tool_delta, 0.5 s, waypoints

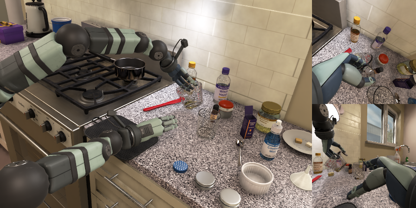R 45 489 733, 36 44 83, 86 -49 -11, 81, tips 13 -10 103, 18 89 104, 3 90 105, -11 90 102. L 170 427 914, 79 52 -32, 1 -54 -84, 33, tips 13 -13 105, 18 -60 105, 3 -57 105, -10 -59 102. Camera 581, 3 49 87, 100 -7 0

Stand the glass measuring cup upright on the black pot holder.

R500500500 L467506465519496509485t500465488i500519494m501512495r500505499
